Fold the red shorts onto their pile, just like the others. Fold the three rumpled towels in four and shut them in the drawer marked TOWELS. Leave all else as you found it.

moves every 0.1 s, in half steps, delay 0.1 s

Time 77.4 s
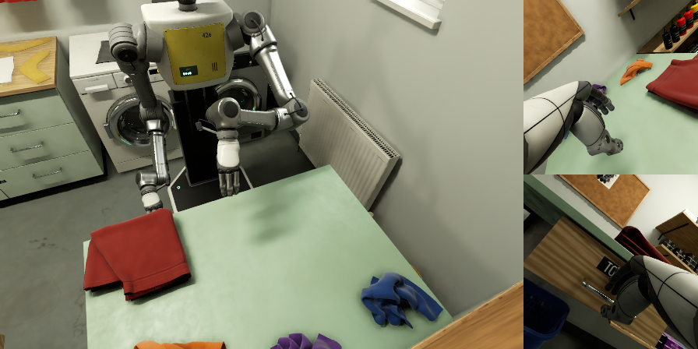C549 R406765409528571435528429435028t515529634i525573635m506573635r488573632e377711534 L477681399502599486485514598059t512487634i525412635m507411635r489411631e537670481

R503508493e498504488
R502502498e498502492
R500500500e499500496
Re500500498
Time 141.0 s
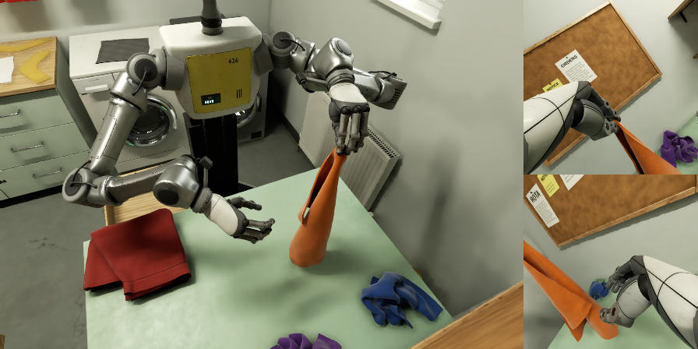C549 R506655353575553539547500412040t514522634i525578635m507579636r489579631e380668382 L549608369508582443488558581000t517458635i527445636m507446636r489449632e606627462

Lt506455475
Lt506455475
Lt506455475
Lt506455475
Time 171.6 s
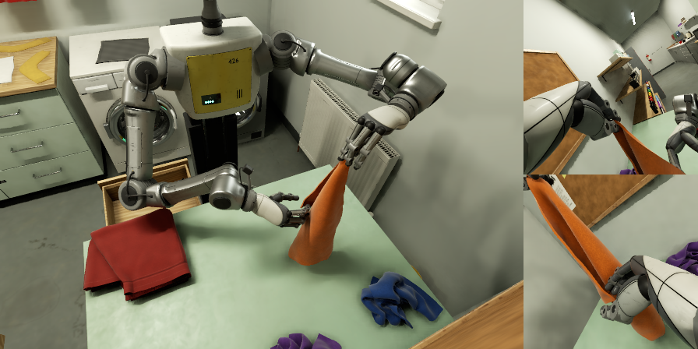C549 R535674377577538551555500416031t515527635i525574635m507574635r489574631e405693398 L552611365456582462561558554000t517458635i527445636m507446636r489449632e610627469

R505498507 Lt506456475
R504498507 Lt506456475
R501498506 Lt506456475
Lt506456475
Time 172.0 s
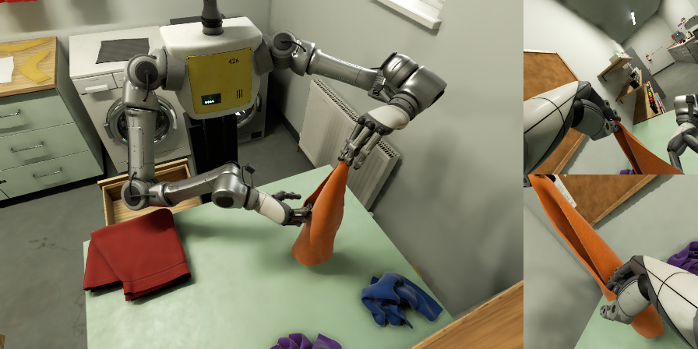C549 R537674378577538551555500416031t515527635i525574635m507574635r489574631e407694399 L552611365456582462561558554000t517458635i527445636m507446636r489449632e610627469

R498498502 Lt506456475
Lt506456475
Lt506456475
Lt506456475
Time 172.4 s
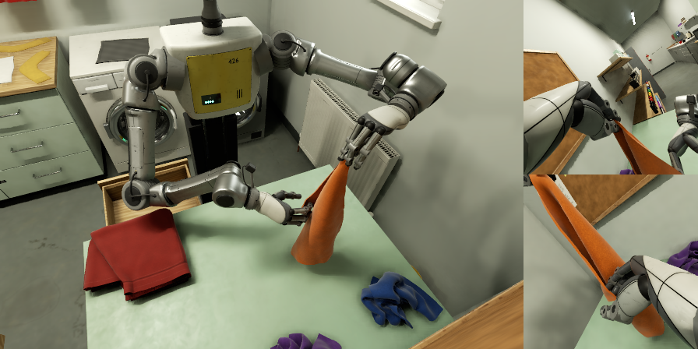C549 R537674379577538551555500416031t515527635i525574635m507574635r489574631e407694399 L552611365456582462561558554000t517458635i527445636m507446636r489449632e610627469

Lt506456475
Lt506456475
Lt506456475
Lt506456475
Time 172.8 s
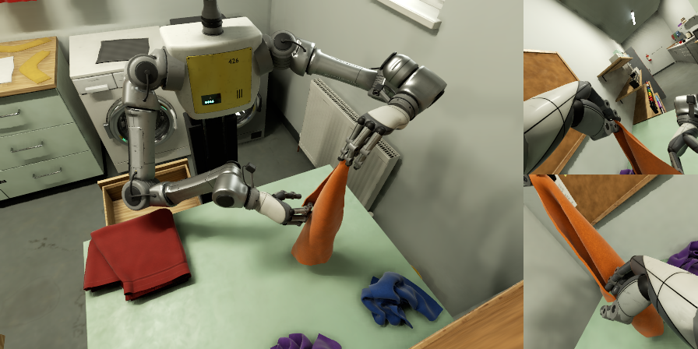C549 R537674379577538551555500416031t515527635i525574635m507574635r489574631e407694399 L552611365456582462561558554000t517458635i527445636m507446636r489449632e610627469

Lt506456475
Lt506456475
Lt506456475
Lt506456475
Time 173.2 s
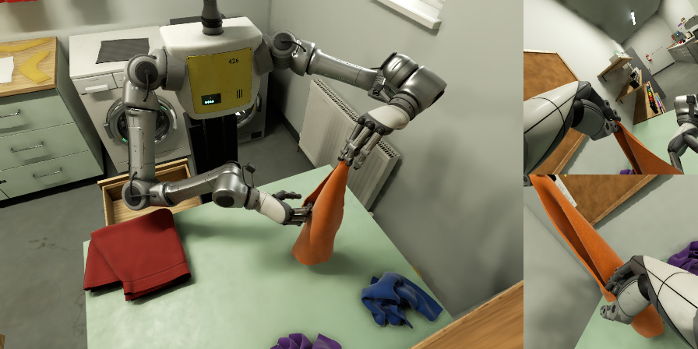C549 R537674379577538551555500416031t515527635i525574635m507574635r489574631e407694399 L552611365456582462561558554000t517458635i527445636m507446636r489449632e610627469

Lt506456475
Lt506456475
Lt506456475
Lt506456475
Lt506456475
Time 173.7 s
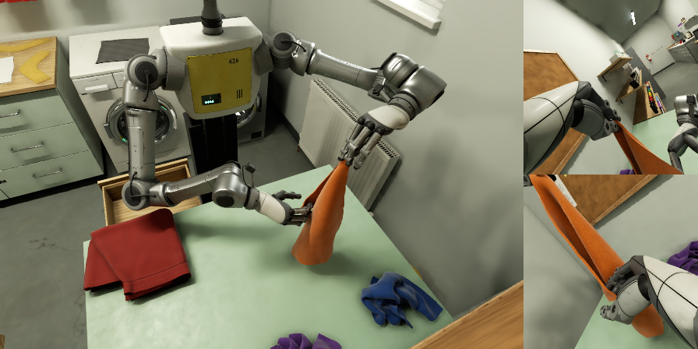C549 R537674379577538551555500416031t515527635i525574635m507574635r489574631e407694399 L552611365456582462561558554000t517458635i527445636m507446636r489449632e610627469

Lt506456475
Lt506456475
Lt506456475
Lt506456475
Lt506456475
Lt506456475
Lt506456475
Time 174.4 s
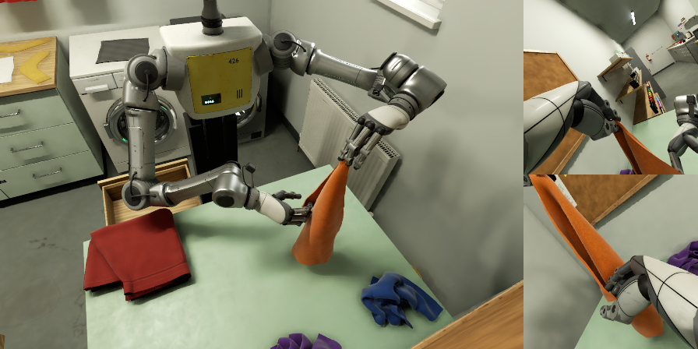C549 R537674379577538551555500416031t515527635i525574635m507574635r489574631e407694399 L552611365456582462561558554000t517458635i527445636m507446636r489449632e610627469

Lt506456475
Lt506456475
Lt506456475
Lt506456475
Rt501504500i500497500m500497500r500496500 Lt506456475
Rt501506500i500496500m500495500r500495500 Lt506456475
Rt501506500i500496500m500495500r500495500 Lt506456475
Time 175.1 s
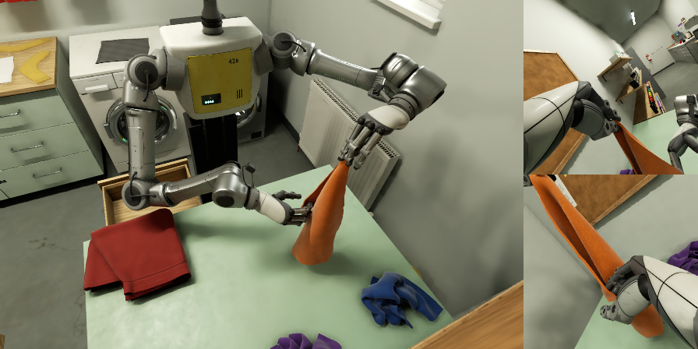C549 R537674379577538551555500416031t515527635i525574635m507574635r489574631e407694399 L552611365456582462561558554000t517458635i527445636m508446636r489449632e610627469

Rt501505500i500496500m500495500r500495500 Lt506456475
Rt501505500i500496500m500495500r500495500 Lt506456475
Rt501505500i500496500m500495500r500495500 Lt506456475
Rt501505500i500495500m500495500r500494500 Lt506456475
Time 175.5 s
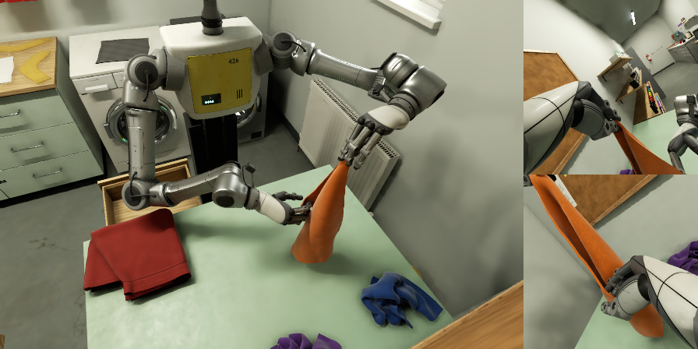C549 R537674379577538551555500416018t516534635i525569635m507568635r489568632e407694399 L552611365456582462561558554000t517458635i527445636m508446636r489449632e610627469

Rt501505500i500495500m500495500r500494500 Lt506456475
Rt501505500i500495500m500495500r500494500 Lt506456475
Rt501505500i500495500m500494500r500494500 Lt506456475
Rt501505500i500495500m500494500r500494500 Lt506456475
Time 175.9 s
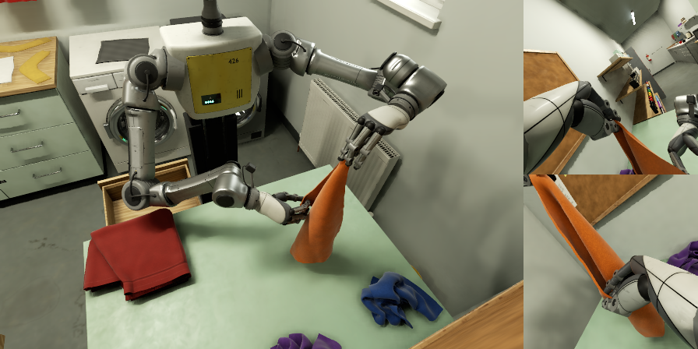C549 R537674379577538551555500416004t517541635i525562635m507561636r489560632e407694399 L552611365456582462561558554000t517458635i527445636m508446636r489449632e610627469

Rt501505500i500495500m500494500r500494500 Lt506456475
Rt501506500i500494500m500493500r500495500 Lt506456475
Ri500493499m500493499 Lt506456475
Rt501506498m500496498 Lt506456475
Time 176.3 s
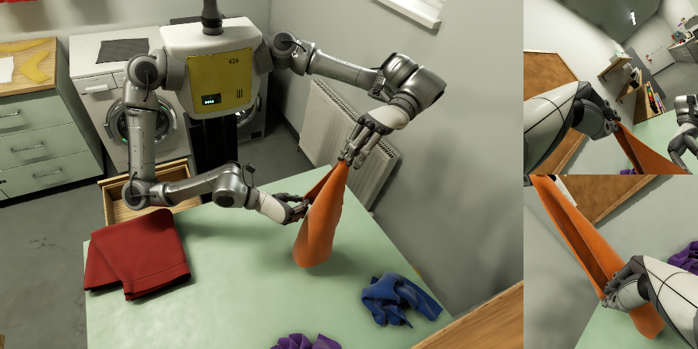C549 R537674379577538551555500416000t517542636i526559637m507557637r489553632e407694399 L552611365456582462561558554000t517458635i527445636m508446636r489449632e610627469

Rt503522492i497488495m499491495 Lt506456475
Rt505538483i494480491m498487492 Lt506456475
Rt507550473i493474487m498483491 Lt506456475
Rt507548474 Lt506456475
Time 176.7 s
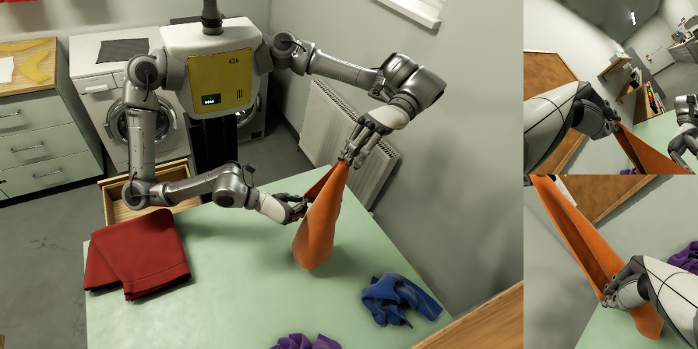C549 R537674379577538551555500416000t517543636i526556636m507555637r489551632e407694399 L552611365456582462561558554000t517458635i527445636m508446636r489449632e610627469

Rt506545474m500486492 Lt506456475
Rt506544474 Lt506456475
Rt506544475 Lt506456475
Rt506544475 Lt506456475
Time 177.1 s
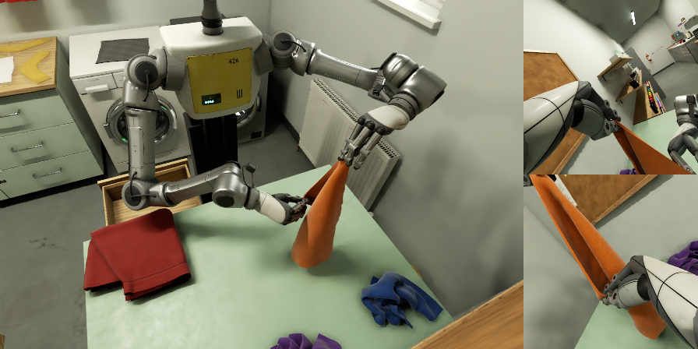C549 R537674379577538551555500416000t518547635i525555636m506552636r489551632e407694399 L552611365456582462561558554000t517458635i527445636m508446636r489449632e610627469

Rt506544475 Lt506456475
Rt506544474 Lt506456475
Rt506544474 Lt506456475
Rt506544474 Lt506456475
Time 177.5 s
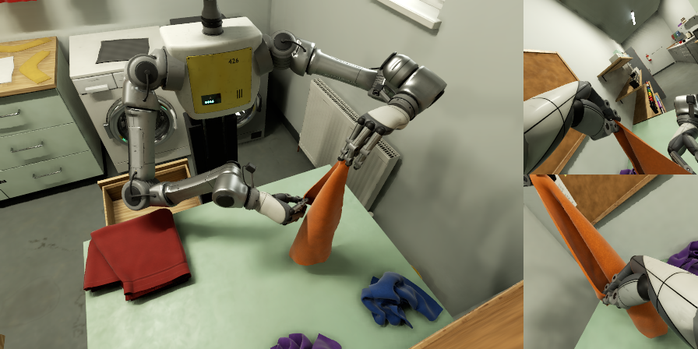C549 R537674379577538551555500416000t518547635i525556636m506552636r489551632e407694399 L552611365456582462561558554000t517458635i527445636m508446636r489449632e610627469

Rt506544474 Lt506456475
Rt506544474 Lt506456475
Rt506544474 Lt506456475
Rt506544474 Lt506456475
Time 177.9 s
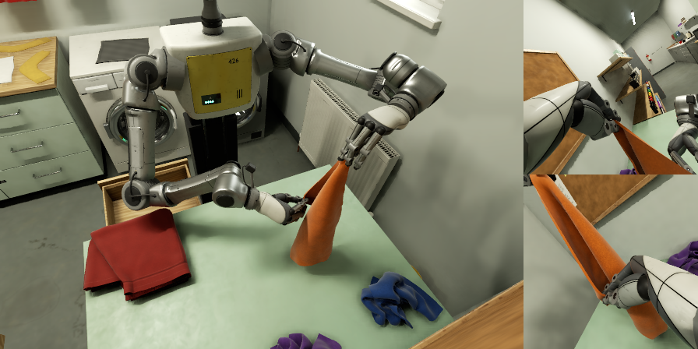C549 R537674379577538551555500416000t518547635i525556636m506552636r489551632e407694399 L552611365456582462561558554000t517458635i527445636m508446636r489449632e610627469

Rt506544474 Lt506456475
Rt506544474 Lt506456475
Rt506544474 Lt506456475
Rt506544474 Lt506456475
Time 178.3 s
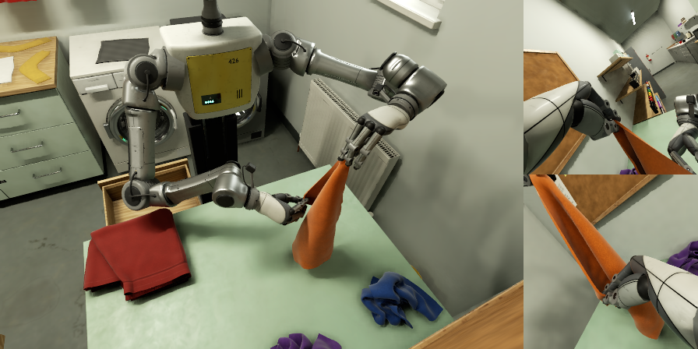C549 R537674379577538551555500416000t518547635i525556636m506552636r489551632e407694399 L552611365456582462561558554000t517458635i527445636m508446636r489449632e610627469

Rt506544474 Lt506456475
Rt506544474 Lt506456475
Rt506544474 Lt506456475
Rt506544474 Lt506456475
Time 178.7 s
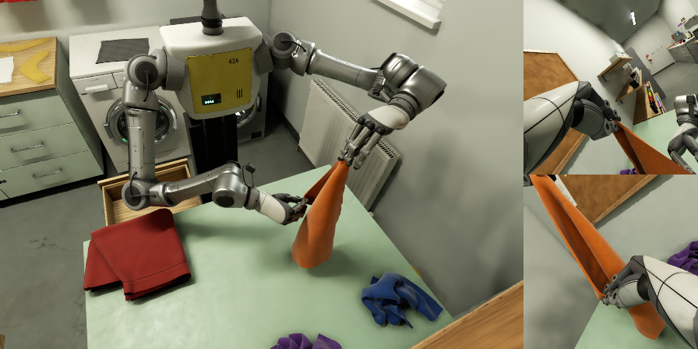C549 R537674379577538551555500416000t518547635i525556636m506552636r489551632e407694399 L552611365456582462561558554000t517458635i527445636m508446636r489449632e610627469

Rt506544474 Lt506456475
Rt506544474 Lt506456475
Rt506544474 Lt506456475
Rt506544474 Lt506456475
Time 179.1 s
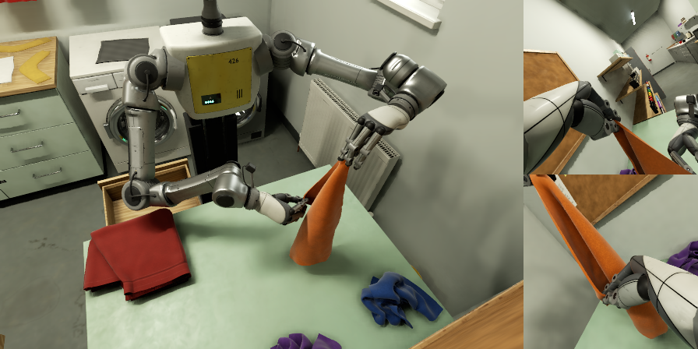C549 R537674379577538551555500416000t518547635i525556636m506552636r489551632e407694399 L552611365456582462561558554000t517458635i527445636m508446636r489449632e610627469

Rt506544474 Lt506456475
Rt506544474 Lt506456475
Rt506544474 Lt506456475
Rt506544474 Lt506456475
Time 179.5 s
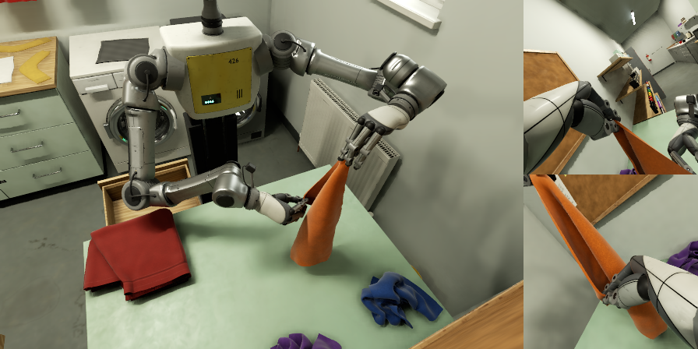C549 R537674379577538551555500416000t518547635i525556636m506552636r489551632e407694399 L552611365456582462561558554000t517458635i527445636m508446636r489449632e610627469

Rt506544474 Lt506456475
Rt506544474 Lt506456475
Rt506544474 Lt506457475
Rt506544474 Lt506457475
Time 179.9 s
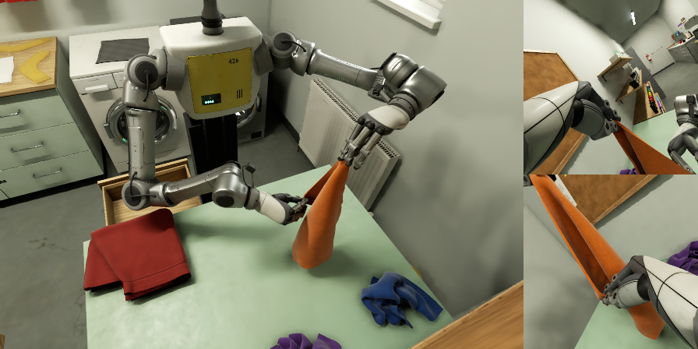C549 R537674379577538551555500416000t518547635i525556636m506552636r489551632e407694399 L552611365456582462561558554000t517458635i527445636m508446636r489449632e610627469

Rt506544474 Lt506457475
Rt506544474 Lt506457475
Rt506544474 Lt506457476
Rt506544474 Lt506457476
Rt506544474 Lt506457475
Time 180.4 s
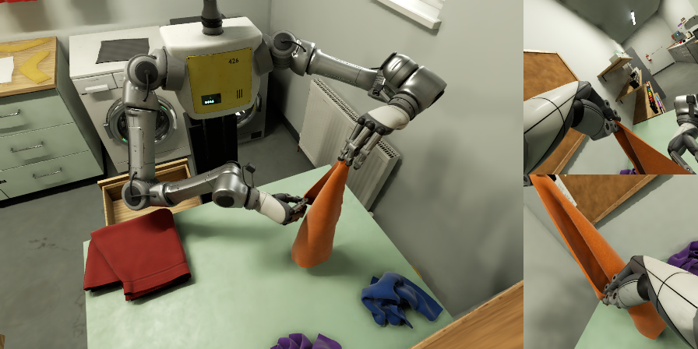C549 R537674379577538551555500416000t518547635i525556636m506552636r489551632e407694399 L552611365456582462561558554000t517458635i527445636m508446636r489449632e610627469

Rt506544474 Lt506457475
Rt506544474 Lt506457475
Rt506544474 Lt506457476
Rt506544474 Lt506457476
R496498501t506544474 Lt506457476
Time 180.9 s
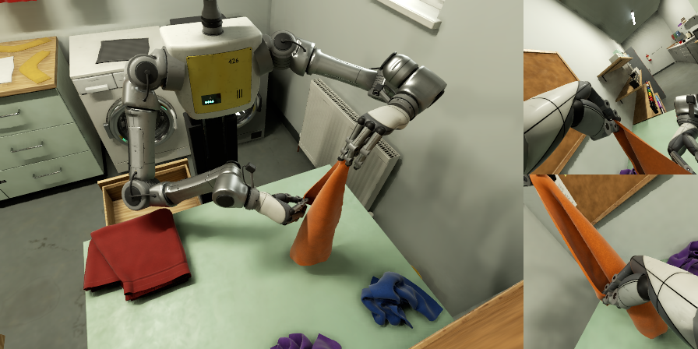C549 R537674379577538551555500416000t518547635i525556636m506552636r489551632e407694399 L552611365456582462561558554000t517458635i527445636m508446636r489449632e610627469

R487494496498500500500t506544474 L498498502502496498500t506457475
R478490490494502503500t506544474 L499498504502492498500t506457475
R467484486489502504500t506544474 L499500506502486498500t506457475
R460478483485500507500t506544474 L500502508502480498500t506457476
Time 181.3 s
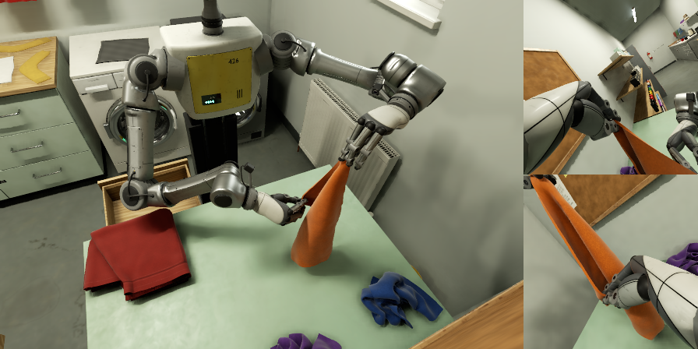C549 R535673377577540550554499416000t518547635i525556636m506552636r489551632e405693398 L552612365458582462560557556000t517458635i527445636m508446636r489449632e610626470

R455474478485500509500t506544474 L502502510502476498500t506457476
R455470476483500509500t506544474 L504504511502476498500t506457475
R454468474483500509500t506544474 L504504511502476500500t506457475
R459466476482500510500t506544474 L504504511502476500500t506457475
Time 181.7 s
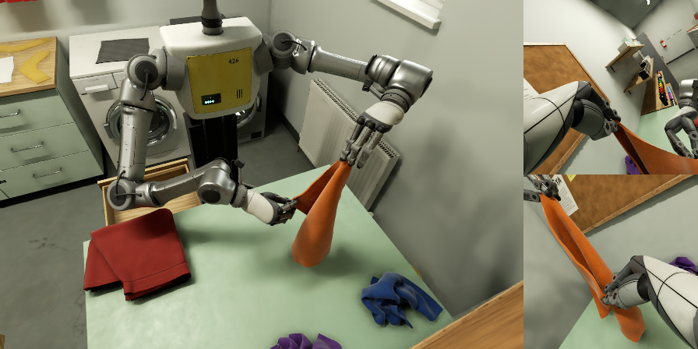C549 R527669373575548545554495416000t518547635i525556636m506552636r489551632e398687393 L553612366465583457553555564000t517458635i527445636m508446636r489449632e612624477

R459464476480502512500t506544474 L505504513502476500500t506457475
R461460477478502512500t506544474e472448463 L505506515502476502500t506457475
R461456477478502512500t506544474e472444463 L507506517504474501500t506457475
R462452475476504513500t506544475 L507506517504474501500t506457475
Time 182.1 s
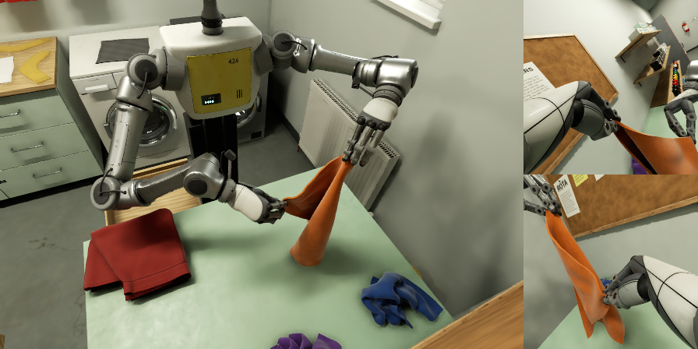C549 R518662367571561536554486417000t518548635i526556636m506552636r489551632e391678386 L555614368473584453539554575000t517457635i527445636m507446636r489449632e614623482

R465450476476504513500t506543475 L507506517505476503500t506457475
R469450478476504515500t506543475 L510508518505476503500t506457475
R476448482476502515500t506543474 L510508518504476501500t506457475
R483448485476502515500t506543474 L510506518504476501500t506457475
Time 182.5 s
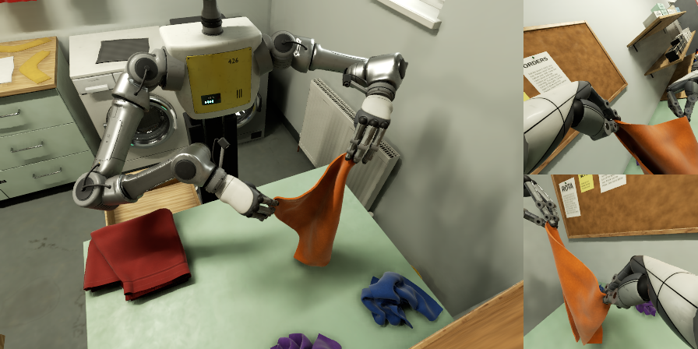C549 R510653361565573522553478418000t518548635i526556636m506553636r489551632e387667379 L558616371480585452524552582000t517457635i527445636m507446636r489449632e615624486

R488446490476504513500t506543475 L509506517505478503500t506457475
R491444494474508513500t506543475 L509506517505478505500t506457475
R495444497474510515500t506543475 L509506517503480506500t506457475
R498444498474510515500t506542475 L509506517503480506500t506457475
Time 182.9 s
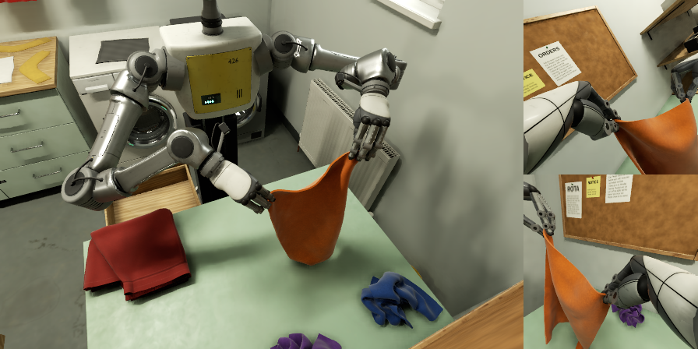C549 R508644358559580509553470421000t518548635i526556636m506553636r489551632e388656373 L560617374485586452510550586000t517457634i527445636m507447636r489449632e615625488

R498442500474508515500t506542475 L509508517503480506500t506457475
R498440500474508515500t506542475 L509506517503480506500t506457475
R498442500476508515500t506542475 L507506517503482506500t506457475
R498446500478508512500t506542475 L507504515503484504500t506457475
